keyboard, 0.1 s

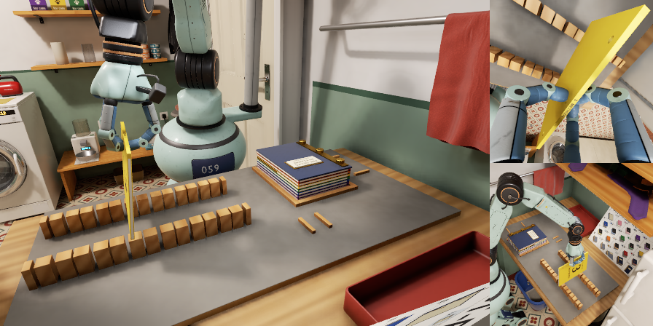R -225 175 480, -18 98 -8, -90 -20 -40, 2, tips 0 -12 132, 5 5 132, -6 5 131. Base. Camera 363, -2 40 92, 100 4 0

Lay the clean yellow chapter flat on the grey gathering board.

> a7 f2 s3 k2 j4 z7
